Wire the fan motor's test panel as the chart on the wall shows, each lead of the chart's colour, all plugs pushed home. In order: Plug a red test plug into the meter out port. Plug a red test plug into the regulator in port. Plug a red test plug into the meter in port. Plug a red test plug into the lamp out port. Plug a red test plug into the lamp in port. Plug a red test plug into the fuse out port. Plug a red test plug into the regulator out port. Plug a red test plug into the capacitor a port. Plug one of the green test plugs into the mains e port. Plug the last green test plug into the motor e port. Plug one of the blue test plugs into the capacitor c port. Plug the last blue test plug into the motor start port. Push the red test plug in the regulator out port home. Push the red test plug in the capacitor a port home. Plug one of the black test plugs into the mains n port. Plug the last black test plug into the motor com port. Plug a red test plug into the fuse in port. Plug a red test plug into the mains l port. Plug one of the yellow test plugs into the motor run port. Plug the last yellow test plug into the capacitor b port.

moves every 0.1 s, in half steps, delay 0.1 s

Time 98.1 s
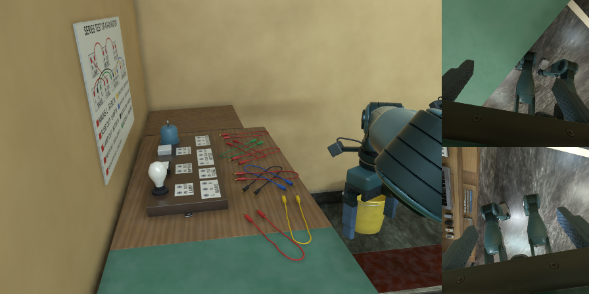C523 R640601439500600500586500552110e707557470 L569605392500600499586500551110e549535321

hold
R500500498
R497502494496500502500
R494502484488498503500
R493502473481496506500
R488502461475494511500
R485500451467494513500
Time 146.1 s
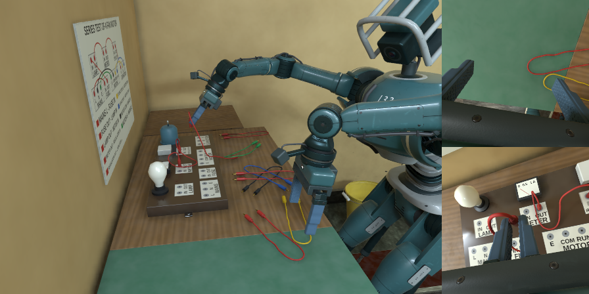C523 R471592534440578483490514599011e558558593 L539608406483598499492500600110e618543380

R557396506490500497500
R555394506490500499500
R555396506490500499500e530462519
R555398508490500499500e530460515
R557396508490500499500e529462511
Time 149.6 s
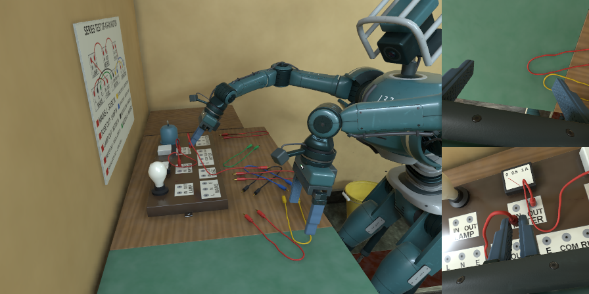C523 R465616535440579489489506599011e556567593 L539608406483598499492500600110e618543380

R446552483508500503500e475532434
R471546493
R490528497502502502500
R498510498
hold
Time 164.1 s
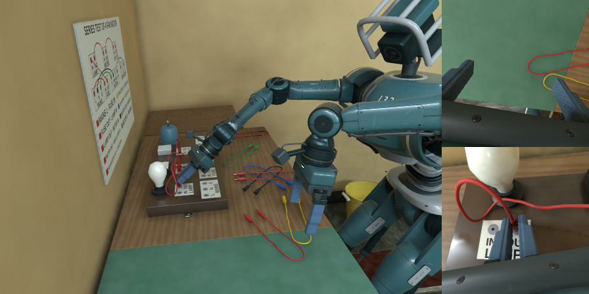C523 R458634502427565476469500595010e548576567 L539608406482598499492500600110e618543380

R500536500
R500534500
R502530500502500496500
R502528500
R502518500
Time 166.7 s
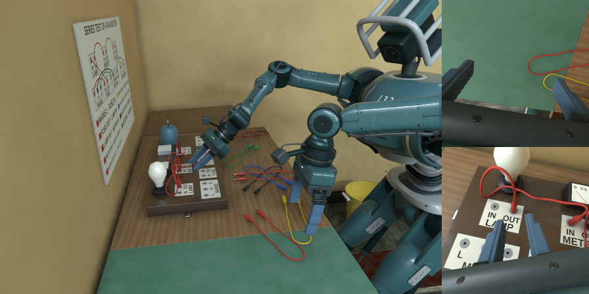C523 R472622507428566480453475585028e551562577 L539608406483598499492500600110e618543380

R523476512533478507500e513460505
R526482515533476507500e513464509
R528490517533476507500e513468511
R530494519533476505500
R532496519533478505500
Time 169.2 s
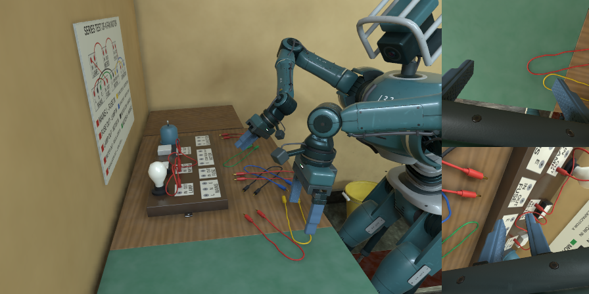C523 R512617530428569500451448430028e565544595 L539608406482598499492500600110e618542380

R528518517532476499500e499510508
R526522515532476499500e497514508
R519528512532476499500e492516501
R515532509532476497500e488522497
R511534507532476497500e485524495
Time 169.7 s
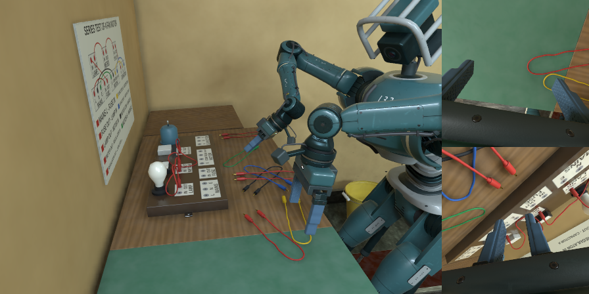C523 R518622534428569504469473409028e564548597 L539608406483598499492500600110e618543380

R509536505532476497500e483532496
R506538503528478497500e483536494
R504536502522482498500e485528491
R502524502514490499500
hold
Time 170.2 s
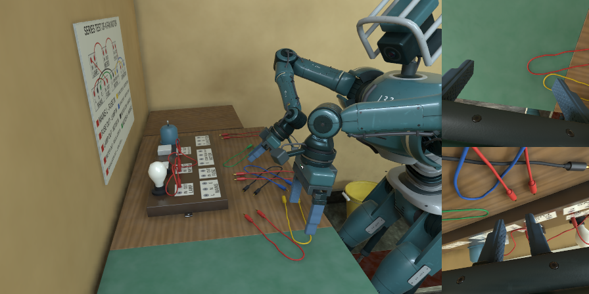C523 R521631535428569508488498401028e560555595 L539608406483598499492500600110e618543380

hold
hold
R476522502497494494500e502530522
R454542507497488490500e503548532
R451554509499488490500e500544524
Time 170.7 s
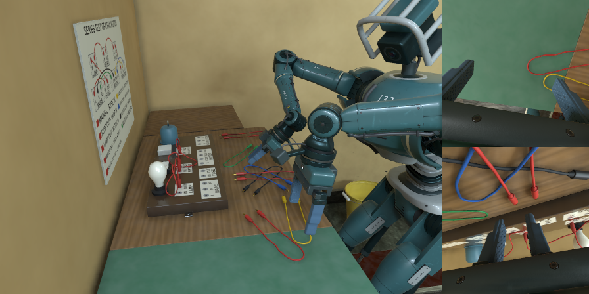C523 R519634535429570507491500400028e560557596 L539608406482598499492500600110e618543380

R464550506499490492500e497542512
R480544502e497544512
R488532501e497536506
R496520500
hold
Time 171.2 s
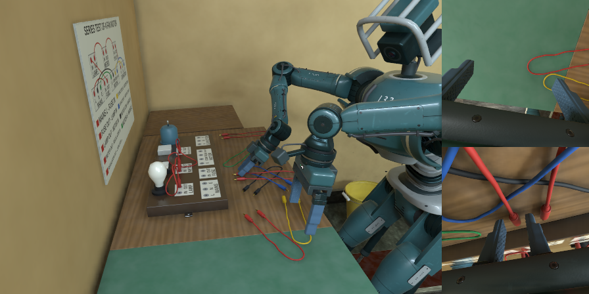C523 R511646536433575502497500400028e559569600 L539608406483598499492500600110e618543380

hold
R500502500500498500472
hold
hold
hold
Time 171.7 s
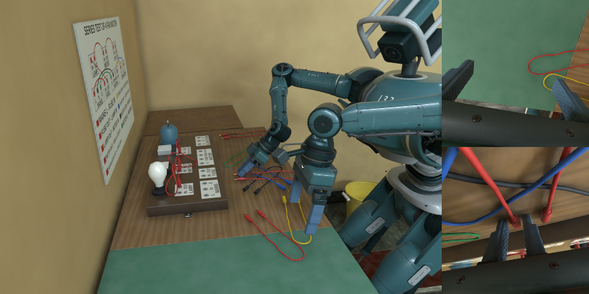C523 R511646536433574501498500400017e559569600 L539608406482598499492500600110e618542380

hold
hold
hold
hold
R500470500496504498500
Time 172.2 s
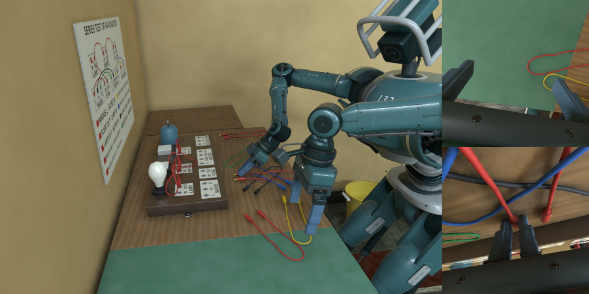C523 R511646536433574501498500400011e559569600 L539608406482598499492500600110e618542380

R500436500492510499500
R500408500484518502500
R502400500476524502500
R502394500474528501500
R502394498474528501500e524460516
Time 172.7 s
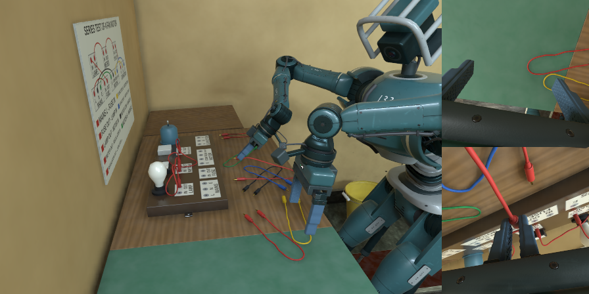C523 R511627536433574500484486402011e563563604 L539608406483598499492500600110e618542380

R502396498472528501500e526456513
R502396500472528501500
R502394500472528501500
R502396500474528501500
R502396500474528501500
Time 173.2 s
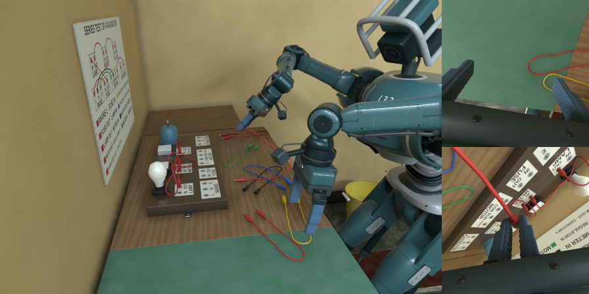C523 R512600536432574499461464415011e570553608 L539608406482598499492500600110e618543380

R502396500472528499500
R502396500472528499500e517462494
R502394498472528501500
R504394498474528501500
R504396500474528501500
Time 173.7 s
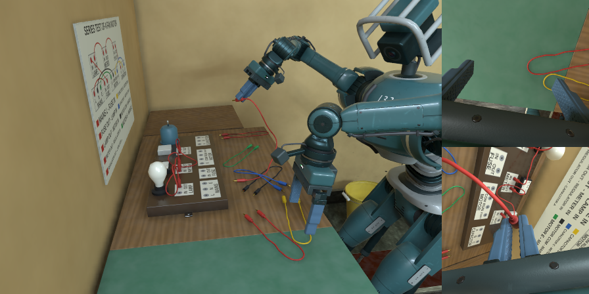C523 R512573536432573498442445439011e574544607 L539608406482598499492500600110e618543380

R504398500474528501500
R506398497472528501500e514460476
R511398491472528501500e515456472
R522402484472528501500e515456468
R541422468472528499500e512458465
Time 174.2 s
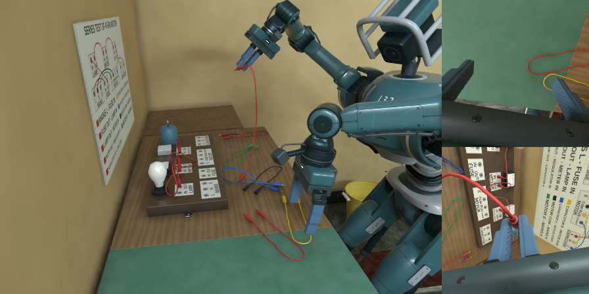C523 R514546535432573498431434470011e577534602 L539608406483598499492500600110e618543380

R553448452472528499500e512460463
R548490439474528501500
R529530431474528501500
R493560436472526499500
R464572445472526499500
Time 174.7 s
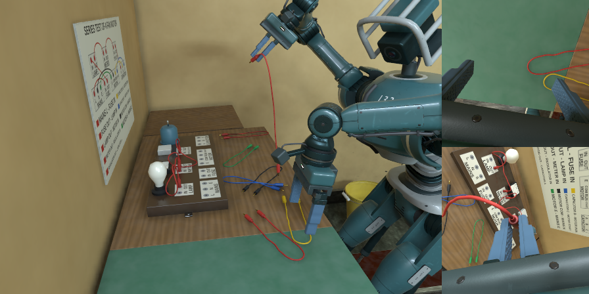C523 R524541520431572498428431505011e578526592 L539608406482598499492500600110e618543380

R445578457472526499500
R440576462472528499500e465524473
R436574466470528499500e465526473
R436574466472526499500e463530472
R436576468472526499500e463536470
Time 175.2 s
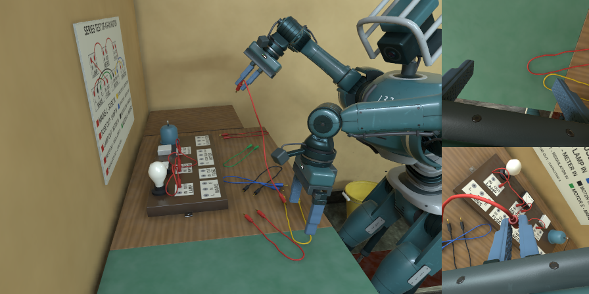C523 R510561510431572496432438540011e569532584 L539608406482598499492500600110e618543380

R435576471472526499500e465538469
R435576473472528501500
R435574473472526501500
R435576475470526499500
R433576479470526499500
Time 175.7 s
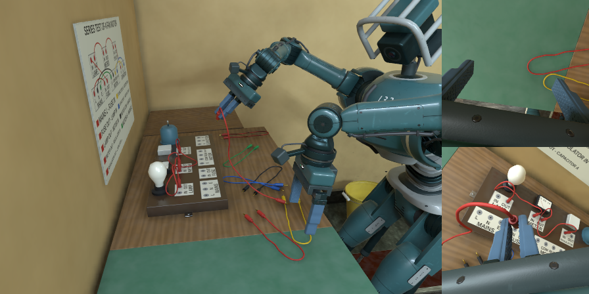C523 R493581502431572495445452569011e559542576 L539608406482598499492500600110e618543380

R434578481472528499500
R434578483472528499500e474550464
R434576483472526499500e478552464
R434576485472526499500e480556462
R434578485472526499500e482562458
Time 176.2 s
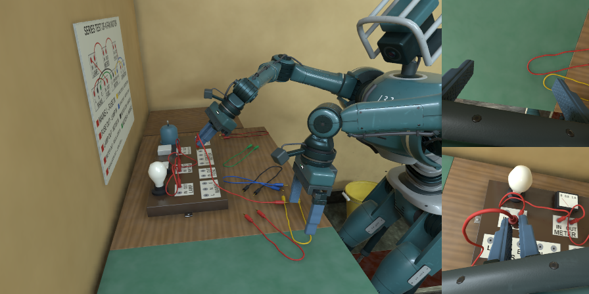C523 R476601497431572494464474590011e552556567 L539608406483598499492500600110e618542380

R436578485472526501500e485560453
R442578486472526499500
R448576487474524499500
R465568492480518500500
R484556498488510501500
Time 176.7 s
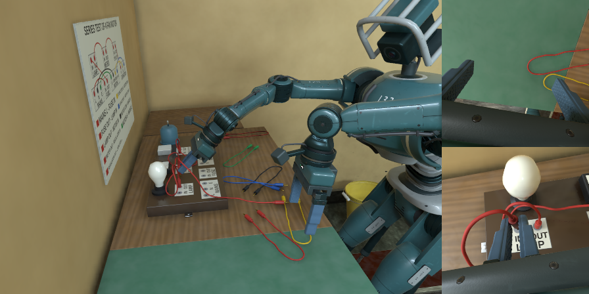C523 R461621493431572492486497599011e548572555 L539608406483598499492500600110e618543380

R494530501
R498510500500502500500
R500500500
hold
hold
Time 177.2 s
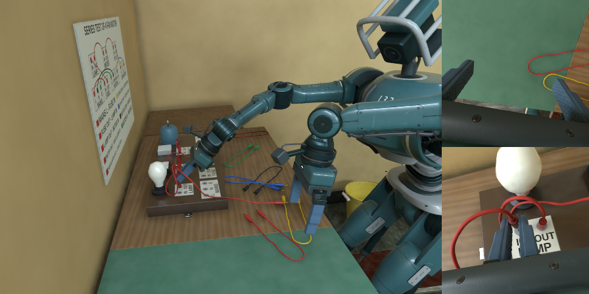C523 R460627493430571492489500599011e548577552 L539608406482598499492500600110e618543380

hold
R500510498
R502518496
R502522496
R500518500
hold
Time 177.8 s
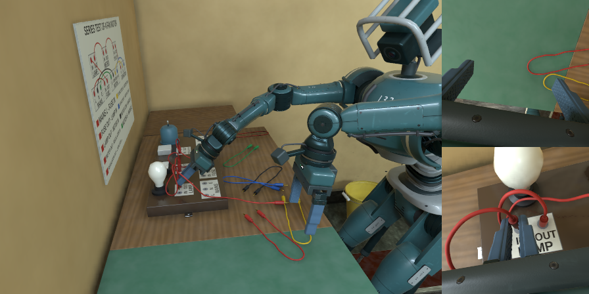C523 R460630492430571493490500599011e548579551 L539608406483598499492500600110e618543380

R500504500
hold
hold
R500504500
R500506500
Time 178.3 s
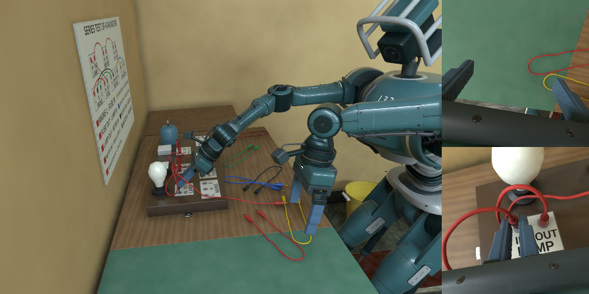C523 R460631492430571493490500599011e548580551 L539608406483598499492500600110e618543380

R500510500
R500510500
R500510500
R500510500
hold
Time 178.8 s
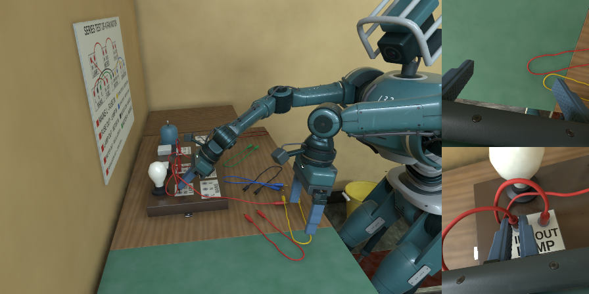C523 R460633492430571493490500599011e549581551 L539608406482598499492500600110e618543380

hold
hold
R500516500
R502526500
R502534500
R502534500
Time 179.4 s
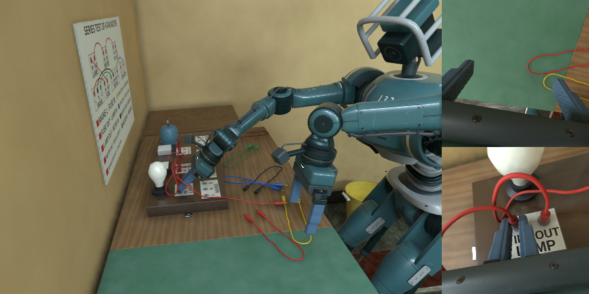C523 R460635492429570493490500599011e549582551 L539608406482598499492500600110e618543380

R502536500
R502534500e501506492
Re501508494
R502530500
R502520500
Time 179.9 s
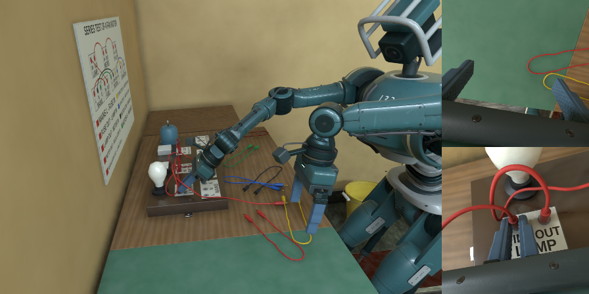C523 R460636492428569492490500599011e549582551 L539608406482598499492500600110e618543380

R502508500
R502502500
R502498500
hold
hold
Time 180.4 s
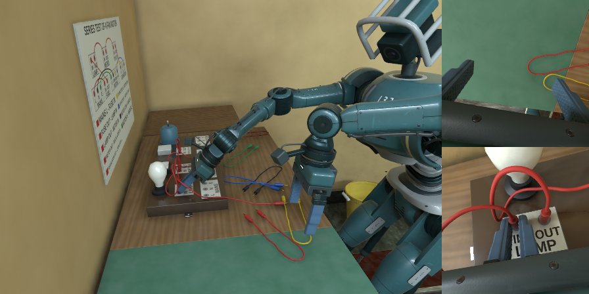C523 R460636492430571492489500599011e549582551 L539608406483598499492500600110e618543380

R502498500500500498517
hold
R502498500500500500500
hold
R500500500
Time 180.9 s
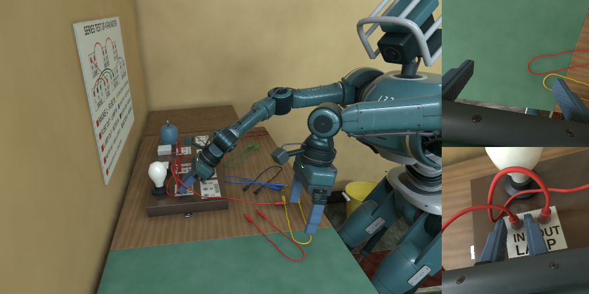C523 R461636492430571492489500599028e549582551 L539608406482598499492500600110e618543380

hold
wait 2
R520478502
R543456504500500498500e496456541
R555440506501500488500
R557442508503500476500
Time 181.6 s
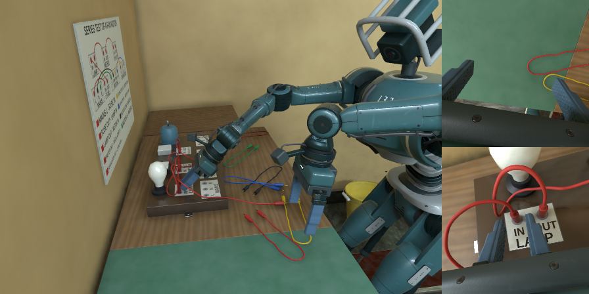C523 R465632493430571492489500599028e548578555 L539608406483598499492500600110e618543380

R549442507507500467500
R545444505506500461500
R549452507506498459500
R557466510506498459500
R564480514506498461500
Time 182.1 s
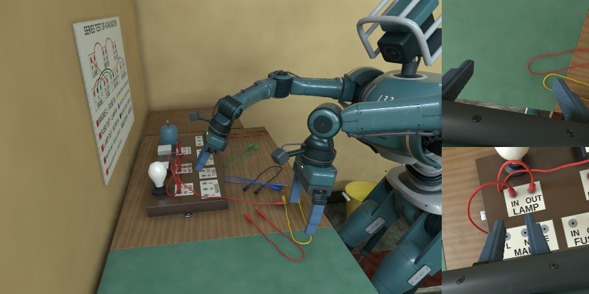C523 R478617495452588495489499599028e549568557 L539608406483598499492500600110e618542380

R568490513506498461500e502484496
R570496515508500459500
R570496515508500459500
R572500515506500459500
R570502515506498461500
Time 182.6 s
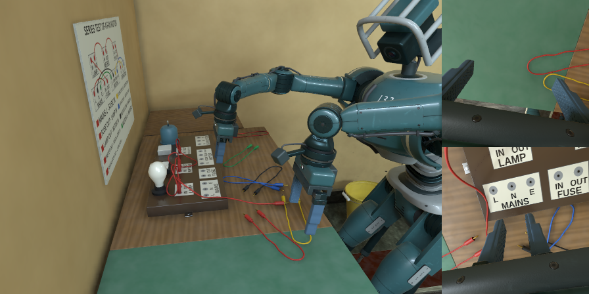C523 R495614498486599501487498599028e549565557 L539608406483598499492500600110e618543380

R570502515506498461500
R570502515506500461500
R572502515504500459500
R570504515504500459500e499510506
R570504515506498459500e503498506
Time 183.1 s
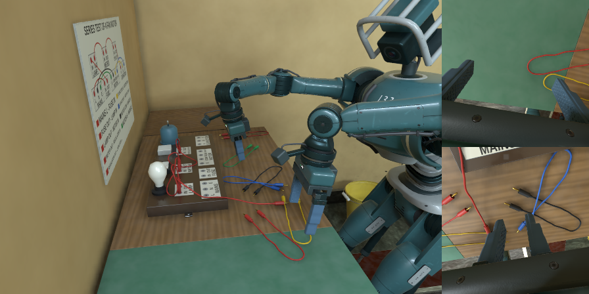C523 R513614502520598505485498599028e549568558 L539608406482598499492500600110e618543380

R570504515506498461500e500492504
R568506515504498461500e501496510
R564512515504500461500e499500506
R551524511504500463500e500516502
R535532506503500470500
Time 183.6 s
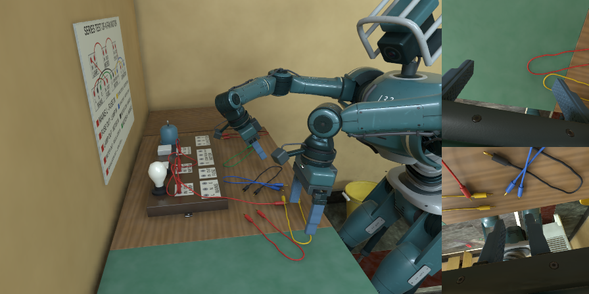C523 R531615506552585509483499599028e549567560 L539608406482598499492500600110e618543380

R516526502502500482500
hold
R500500500
hold
hold
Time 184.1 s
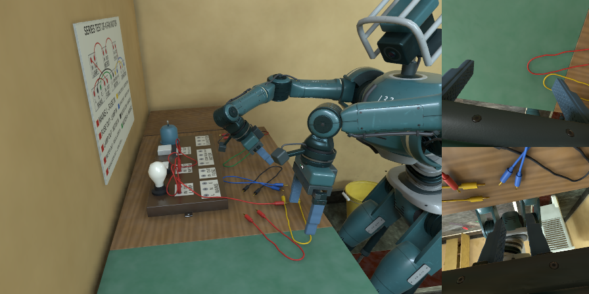C523 R536620507564576511483500599028e548572559 L539608406482598499492500600110e618543380

B501504501
B503512502
B506520503
L500502496500500500500 B508527504
B509531505
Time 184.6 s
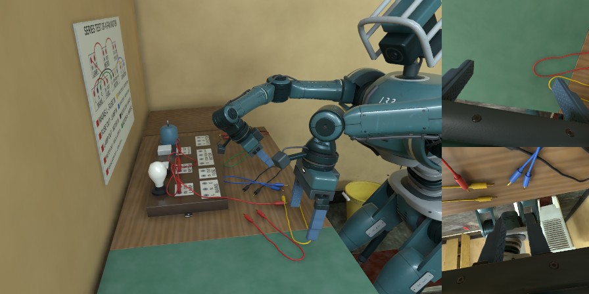C523 R534620501563577511483500598028e547572554 L538608400482598498491500600110e618543376

B509533505
B509532505
B508529505
B506524504
B504517503
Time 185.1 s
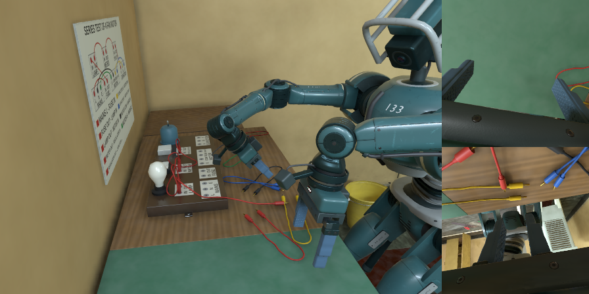C523 R531620482563576512481500598028e543572536 L537608381483598498490500599110e617543359

B502508501
hold
hold
hold
hold
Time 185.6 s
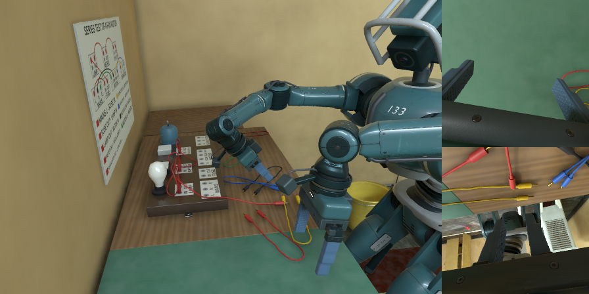C523 R531620479563576512480500598028e542572531 L537608378482598498489500599110e617543354

R500528498
R500554496
R500564496
R498552496
R500532498
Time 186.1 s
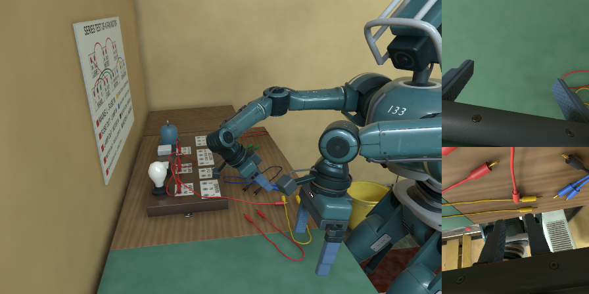C523 R531630478563576513480500598028e542576530 L537608378483598498489500599110e617543354

hold
hold
hold
hold
R521520508500508500500
R544540518500514500500e498508559
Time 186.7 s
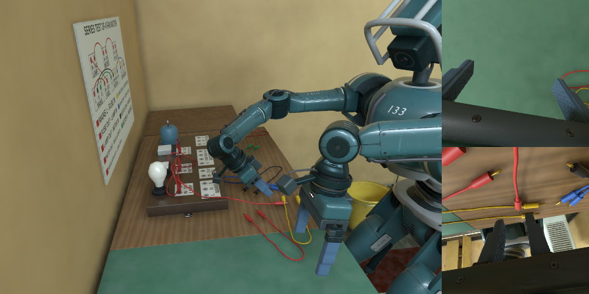C523 R531632478563576512480500598028e542579529 L537608378482598498489500599110e617543354

R546550519500514500500
R533546513500510500500
R521540506500506500500
R510532503
R504518502
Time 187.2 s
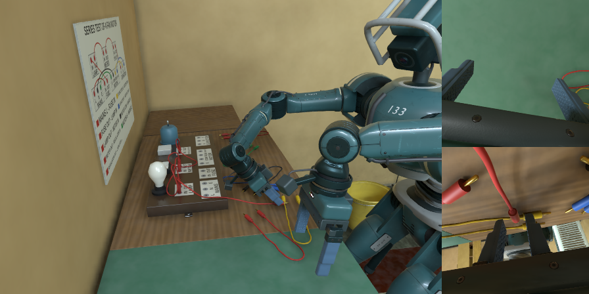C523 R540643481564577507490500599028e542582540 L537608378483598498489500599110e617543354

hold
hold
R500500500500500500472
hold
hold
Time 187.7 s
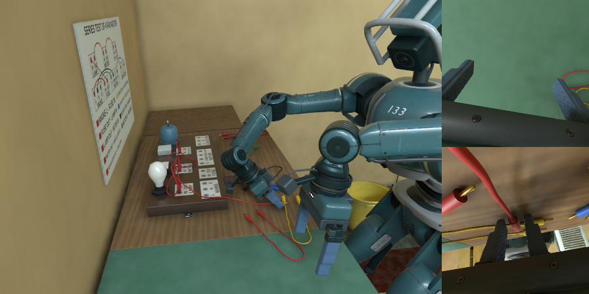C523 R540646482564577506490500600020e542584540 L537608378482598498489500599110e617543354

hold
hold
hold
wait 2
R484474502500500504500
R470446505499500512500
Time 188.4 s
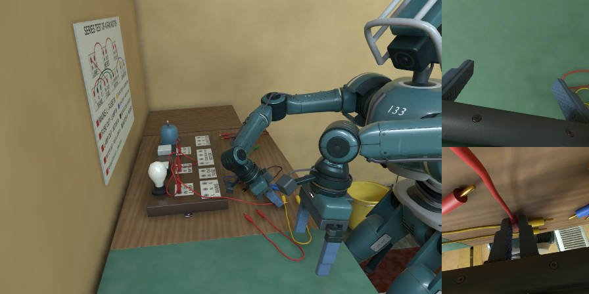C523 R540645482564577507490500599011e542584540 L537608378483598498489500599110e617543354

R467428509498500524500
R471428513497500532500e508432539
R468432519496500539500e511432543
R463440528496500541500e515440549
R454458539496500539500e520450554
